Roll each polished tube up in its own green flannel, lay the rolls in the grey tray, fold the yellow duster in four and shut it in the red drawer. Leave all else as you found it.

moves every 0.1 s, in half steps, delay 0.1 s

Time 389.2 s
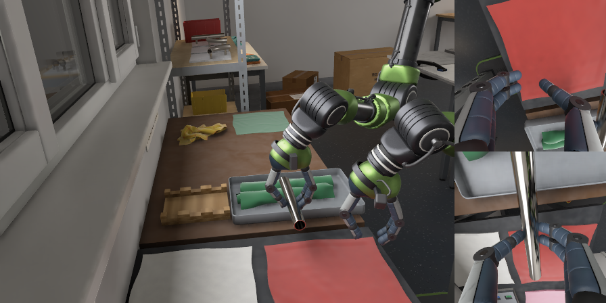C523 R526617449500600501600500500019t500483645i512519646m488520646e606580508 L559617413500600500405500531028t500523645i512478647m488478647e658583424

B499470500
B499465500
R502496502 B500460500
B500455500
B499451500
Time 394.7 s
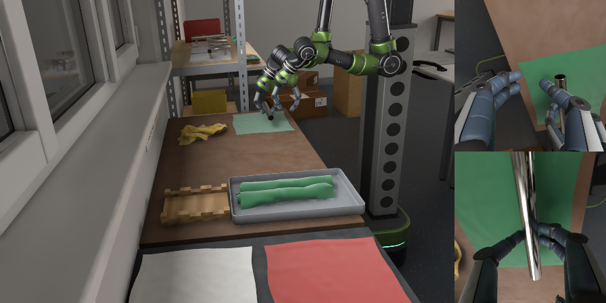C523 R539630658500600500600500501019t500483645i512519646m488519646e611583726 L554617629500600500405500531028t500523645i512478647m488478647e654583638

R516524498
R510520498
R506516500
R502514500
R502512502
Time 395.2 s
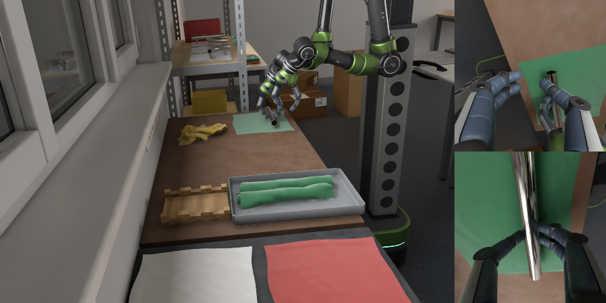C523 R542635658500600500600500501019t500483645i512519646m488519646e612584726 L554617629500600500405500531028t500523645i512478647m488478647e654583638

R502510502
hold
hold
hold
hold
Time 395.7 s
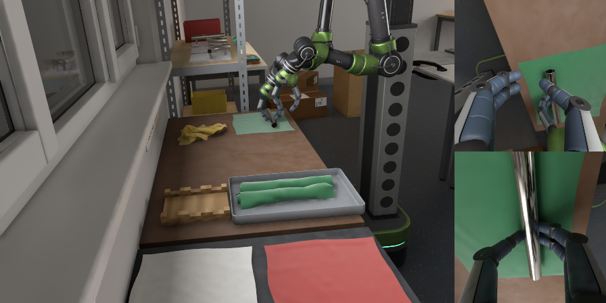C523 R542637658500600500600500501019t500483645i512519646m488519646e612584726 L554617629500600500405500531028t500523645i512478647m488478647e654583638

hold
hold
R500500500
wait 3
R502498502
hold
hold
Rt500507498i500492498m500494499
Rt500499500i500499500m500499500
Rt500499500i500501500m500501500
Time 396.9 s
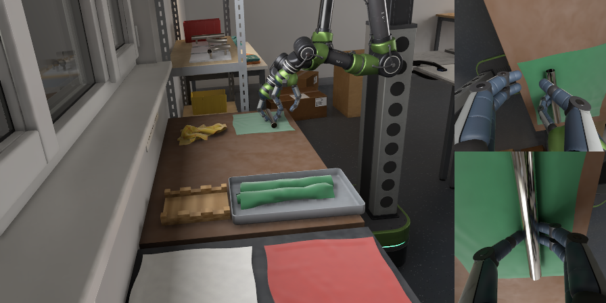C523 R542637658500600500600500501022t500481645i512520647m488520647e612584726 L554617629500600500405500531028t500523645i512478647m488478647e654583638

Rt500498500i500503500m500503500
Rt500497500i500504500m500504500
Rt500492500i500508500m500508500
R502500502t500491500m500506500
Ri500504500m500504500
